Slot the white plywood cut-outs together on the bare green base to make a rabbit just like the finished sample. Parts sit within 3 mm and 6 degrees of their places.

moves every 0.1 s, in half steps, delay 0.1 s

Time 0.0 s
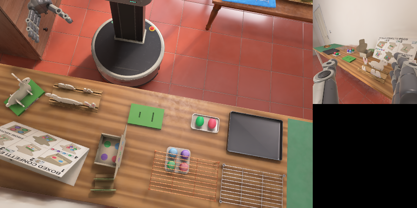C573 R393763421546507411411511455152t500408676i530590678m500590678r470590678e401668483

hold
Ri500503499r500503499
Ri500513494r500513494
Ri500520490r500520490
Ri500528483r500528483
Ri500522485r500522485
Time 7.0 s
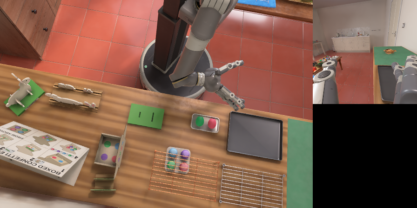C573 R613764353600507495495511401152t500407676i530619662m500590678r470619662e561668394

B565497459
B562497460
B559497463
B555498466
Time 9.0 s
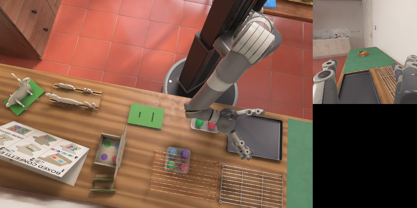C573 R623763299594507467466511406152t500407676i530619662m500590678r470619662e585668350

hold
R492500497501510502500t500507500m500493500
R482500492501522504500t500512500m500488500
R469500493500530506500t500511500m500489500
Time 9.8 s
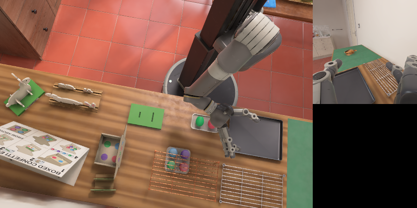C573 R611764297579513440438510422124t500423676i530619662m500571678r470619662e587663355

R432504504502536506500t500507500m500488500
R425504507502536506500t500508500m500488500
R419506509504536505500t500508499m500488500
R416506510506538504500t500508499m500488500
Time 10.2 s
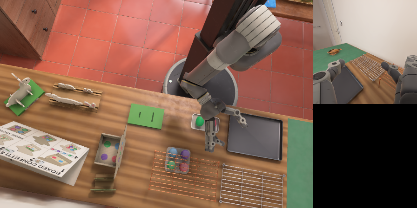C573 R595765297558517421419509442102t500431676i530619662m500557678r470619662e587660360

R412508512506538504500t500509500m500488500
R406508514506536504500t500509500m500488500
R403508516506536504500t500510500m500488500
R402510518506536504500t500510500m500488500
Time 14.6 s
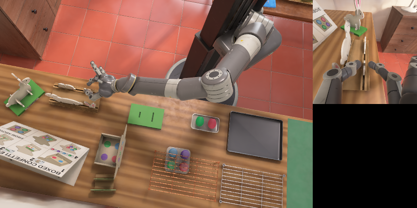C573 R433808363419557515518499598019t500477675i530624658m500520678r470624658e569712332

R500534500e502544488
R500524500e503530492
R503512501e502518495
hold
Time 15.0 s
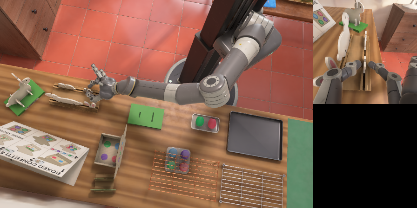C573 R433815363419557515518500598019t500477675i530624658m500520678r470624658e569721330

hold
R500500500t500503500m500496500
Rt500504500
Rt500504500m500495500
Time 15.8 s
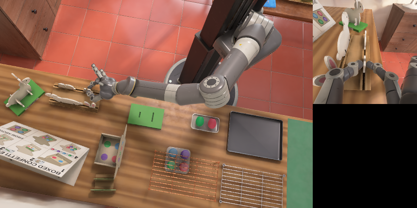C573 R433815363419557515518500598006t500483675i530624658m500513678r470624658e569722329

Rt500504500m500495500
Rt500505498m500491496
Rt500516492i500497502m500474485r500497502
Rt500526485i500494505m500460473r500494505
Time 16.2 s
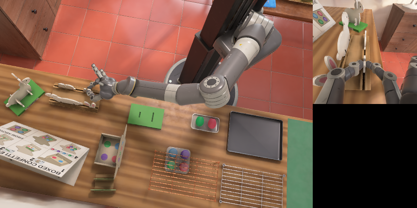C573 R433815363419557515518500598001t500485676i530624658m500510678r470624658e569722329

Rt500528484i500491507m500458471r500491507
R500498500t500528484i500493505m500457471r500493505
R499490498i500495503r500495503
R499480498i500499501r500499501
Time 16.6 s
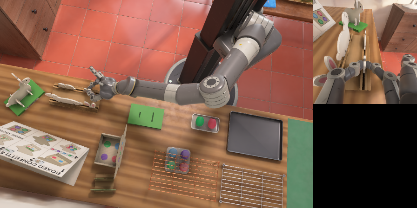C573 R433815363419557515518499598000t500487674i530609670m500509677r470609670e569722329

R502468499i500501499r500501499e506478500
R503462501e510476498
R500468500
R498478501
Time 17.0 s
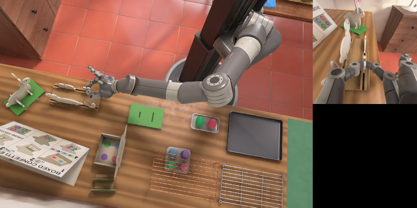C573 R434808363419557515518500598000t500487674i530604673m500509677r470604673e570717329

R499488503
hold
hold
hold
R507492497503492501500
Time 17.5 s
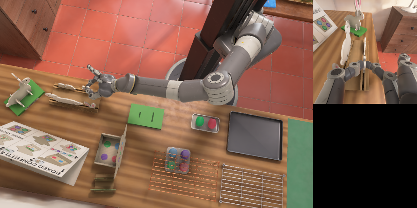C573 R433806363419557515518500598000t500487674i530603674m500509677r470603674e570715330

R516488496504484500500
R525490492507476501500
R530492490510470503500
R537492485510466503500
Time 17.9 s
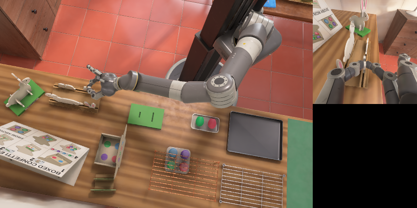C573 R436804362418557508507496600000t500487674i530603674m500509677r470603674e574717327

R543492485510466503500
R550494484510466503500
R555496480510466503500
R557498477507466501500
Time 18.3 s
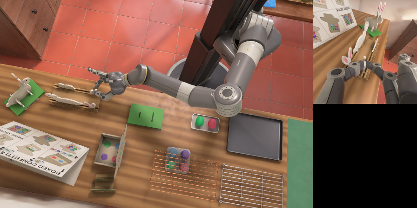C573 R446802358417555491481488597000t500487674i530603674m500509677r470603674e583725321

R560500478509464501500
R564500476510464503500
R566502476510466503500
R565502474509466501500
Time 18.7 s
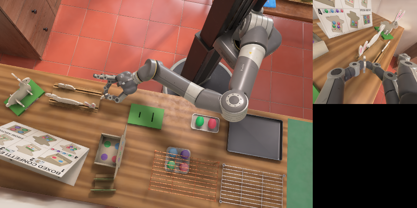C573 R460802352421555473456480588000t500487674i530603674m500509677r470603674e590730317

R567504473509464501500
R565504474509464501500
R565506474509464501500
R561508475509464501500
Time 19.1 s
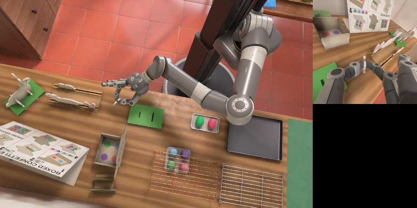C573 R475802346429557458436473572000t500487674i530603674m500509677r470603674e597734315

R559508476509464501500
R556508478508464499500
R552510479508464499500
R546512479509466501500e495522504
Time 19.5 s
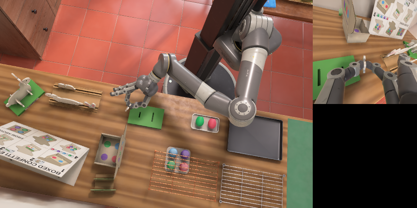C573 R488803340442560445420468550000t500487674i530603674m500509677r470603674e600738314

R541512484509466501500e494522502
R537512485509468501500
R529516486506472500500
R520522490504480499500
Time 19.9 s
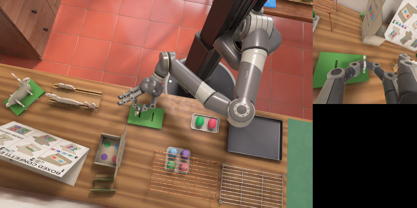C573 R498805336455563437411463527000t500487674i530603674m500509677r470603674e600742314

R511526496502490499500
R506516498
hold
hold
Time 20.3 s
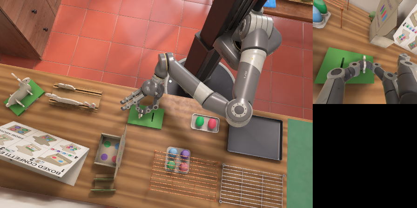C573 R501810335461565434409463518000t500487674i530603674m500509677r470603674e599744314

hold
R501502502
R501508502
R501510502
R501510502
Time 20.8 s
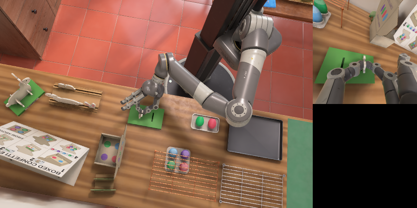C573 R502811335461565434409463518000t500487674i530603674m500509677r470603674e599744314

R501510502501500502500
R502508499
R504504499
R504502500
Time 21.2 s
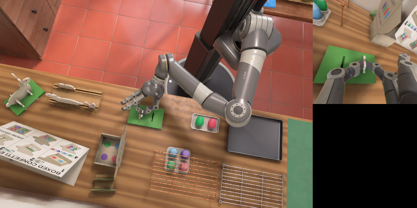C573 R502813335461564434409462517000t500487674i530603674m500509677r470603674e599745315

R504500500499500498500
R502500499499502492500
R498498501498502486500
R494498502496502480500e469490508
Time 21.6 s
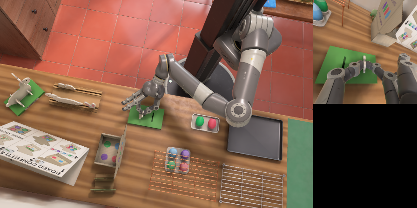C573 R502813335462565434408465518000t500487674i530603674m500509677r470603674e599745315

R492498501495504476500
R491500499497504477500
R491500499498502479500
R491500499498502484500
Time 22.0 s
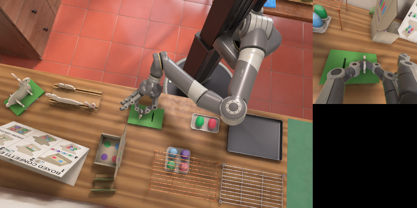C573 R501813335471568433404480522000t500487674i530603674m500509677r470603674e592742316

R492500497497502486500
R494502496496502491500
R496502500495500493500
R499504503492500497500
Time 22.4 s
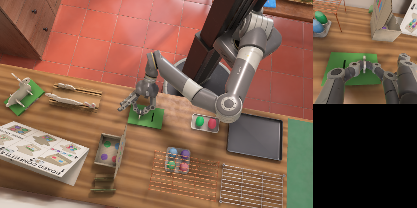C573 R499813334477570432403491524000t500487674i530603674m500509677r470603674e587739318

R499506503488500498500
R498506505488500498500
R499508507489500500500t500527486i500505497m500457470r500505497
R500508506487500501500
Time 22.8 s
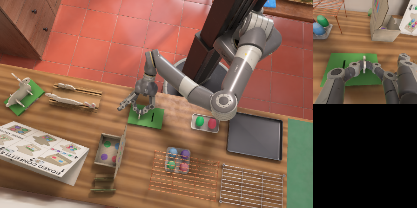C573 R499814335478565427403495524000t500487674i530603674m500509677r470603674e582738321

R500508506487500501500
R500506506490500502500
R501506504492500501500
R501504504
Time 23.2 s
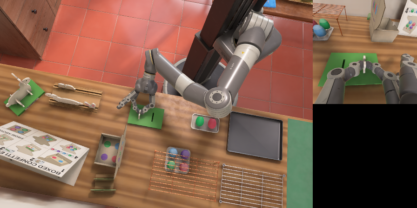C573 R499815336477558422403496525000t500487674i530607671m500509677r470607671e577738323

R501504502500500500500
hold
hold
R500500500500500500500
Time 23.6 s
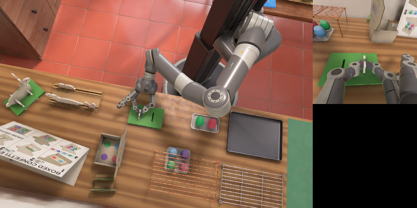C573 R499816337477557421403496525000t500487674i530607671m500509677r470607671e576738324

hold
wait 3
Rt500514494m500476488
R500502500t500499500m500499500
R500502500502500499500t500499500m500501500
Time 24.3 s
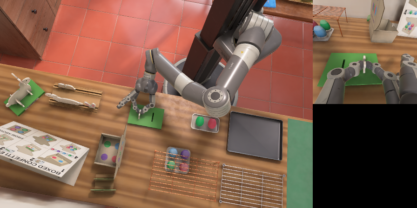C573 R499816337477556421403496525000t500487675i530607671m500509678r470607671e576738324

Rt500498500m500502500
Rt500497499m500503499
Rt500493500i500505497m500508499r500505497
Rt500491501i500511492m500508500r500511492
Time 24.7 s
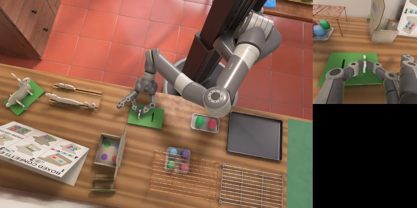C573 R499816337477557421403496525006t500484675i530607671m500513677r470607671e576738324

Rt500495501
Ri500506495r500506495
Ri500505495r500505495
Ri500507494r500507494
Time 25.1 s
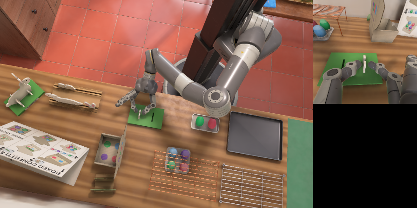C573 R499816337477557421403496525019t500478675i530616664m500520678r470616664e576738324

Ri500508493r500508493
hold
hold
R501486502
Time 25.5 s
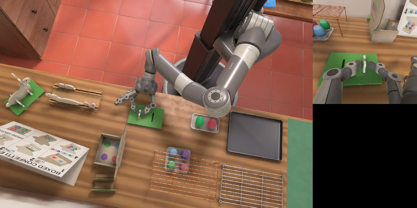C573 R499816337477557421403496525019t500477675i530624658m500520678r470624658e576738324

R500464500
R493454503500506500500
R479454506500518500500
R463464511500530500500
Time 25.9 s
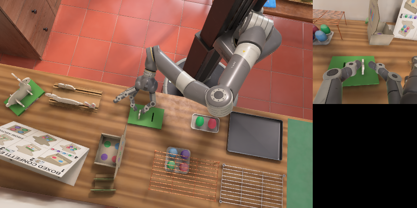C573 R497808337474557422404496529019t500477675i530624657m500520678r470624657e577733323

R454474514500534500500e530518484
R447484517499536498500
R439488520500536500500
R430488524498536501500
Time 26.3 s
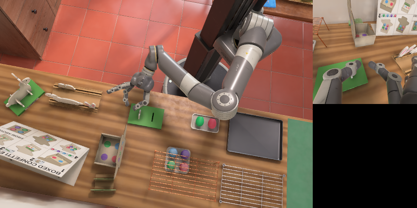C573 R486803341456558431415497552019t500478675i530624657m500520678r470624657e582735320

R422490525498538501500
R414492528501538502500e496498501
R412492529503538501500
R409494530500538500500
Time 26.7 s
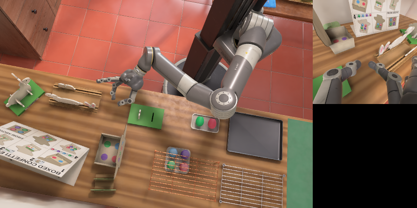C573 R468801347440558445432498573019t500478675i530624657m500520678r470624657e581734321

R406494529500538500500e482500509
R405496532501538502500
R406498529501538502500
R406500529501538502500
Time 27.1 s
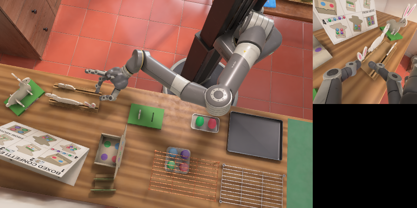C573 R447800354427558463454499589019t500478675i530624657m500520678r470624657e575733324

R408500529501538502500
R414502526501538502500e471498520
R419504524502538499500e469498524
R425506524502538499500e466492527
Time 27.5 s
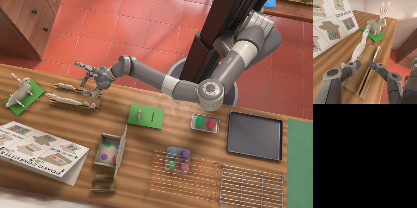C573 R427801361420558484480499598019t500478675i530624657m500520678r470624657e568732329

R431506521501536502500e460482534
R442508517501532502500e461472537
R458506513500528500500e467472535
R466502507500522500500e470476534
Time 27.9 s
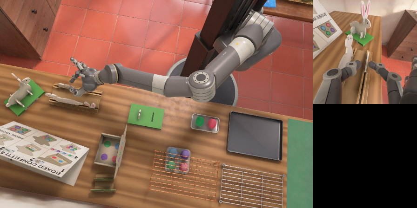C573 R412802366419558504505500600019t500478675i530624657m500520678r470624657e559728337

R470506506501516502500e474496528
R474510506501512502500e484522515
R486508503500508500500e493524505
R496504501
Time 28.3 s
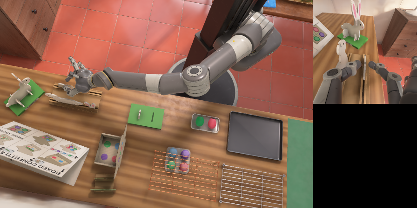C573 R407804367420558514517499599019t500478675i530624657m500520678r470624657e553727342

hold
hold
R500512500499500503500
R501526502499502503500
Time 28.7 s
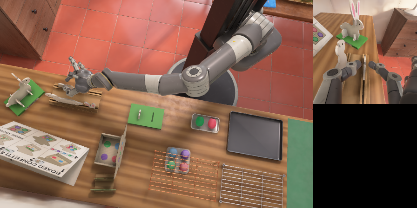C573 R406804367420558514517500598019t500478675i530624657m500520678r470624657e553729343

R501532502
R501530497
R502522499
R500516500
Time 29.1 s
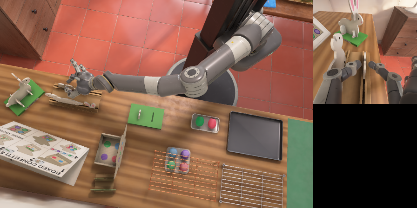C573 R406811367419557515518500598019t500478675i530624657m500520678r470624657e552732343

R500508500
hold
hold
Rt500503500m500497500
R500500500t500504500m500496500
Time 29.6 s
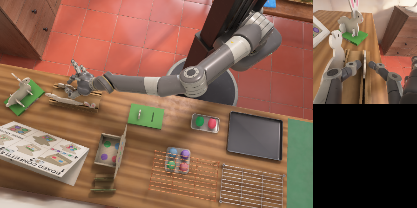C573 R406813367419557515518500598019t500478675i530624657m500520678r470624657e552733344

Rm500496500
Rt500504500m500496500
Rt500504500m500496500
Rm500496500
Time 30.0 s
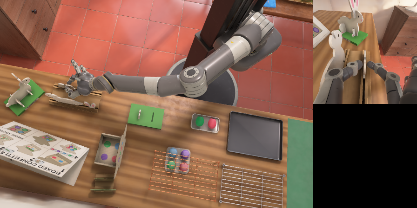C573 R406813367419557515518500598011t500481675i530624657m500516678r470624657e552733344

Rt500504500m500496500
Rt500504500m500496500
Rm500495500
Rt500504498i500499501m500491496r500499501
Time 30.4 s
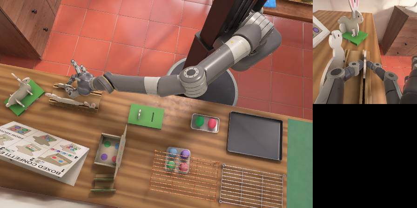C573 R406813367419557515518500598003t500485676i530624657m500512678r470624657e552733344

Rt500515492i500495504m500474486r500495504
Rt500526486i500493506m500460474r500493506
R500498500t500528484i500492506m500458472r500492506
R500486500t500528484i500492506r500492506
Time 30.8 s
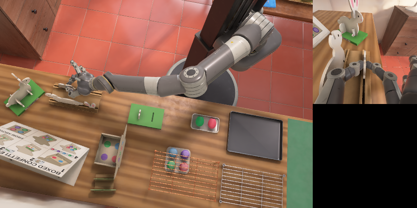C573 R406813367419557515518500598000t500487675i530619661m500510677r470619661e552733344

R500476500i500492506m500458472r500492506
R502470499i500492505r500492505
R502472499t500527485i500492505r500492505
R500484500i500492505r500492505
